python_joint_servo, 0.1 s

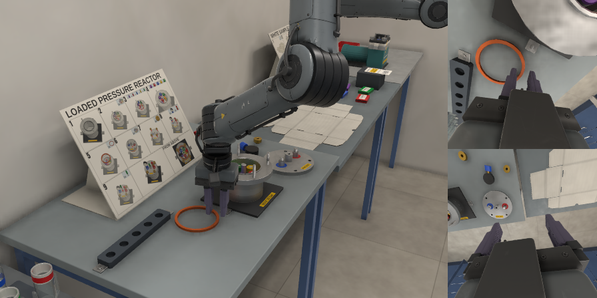R joints -40 12 -7 138 31 -98 -18, 200 -270 1100, 0 0 -100, 0 -100 0, 94. L joints -21 29 -23 91 -29 -56 -18, 213 258 860, 0 0 -100, -97 -24 0, 26. Torso joints 726. Base. Camera -273 1154 1510, 42 -80 -43, -88 -47 1
right.servo_j([-0.700, 0.206, -0.129, 2.412, 0.547, -1.711, -0.311])
right.gripper.move(0.094)
left.servo_j([-0.360, 0.502, -0.404, 1.593, -0.511, -0.980, -0.316])
left.gripper.move(0.026)
torso.move(0.726)
base.move(0.000, 0.000, 0.000)

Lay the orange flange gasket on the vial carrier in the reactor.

left.servo_j([-0.355, 0.501, -0.414, 1.581, -0.500, -0.972, -0.321])
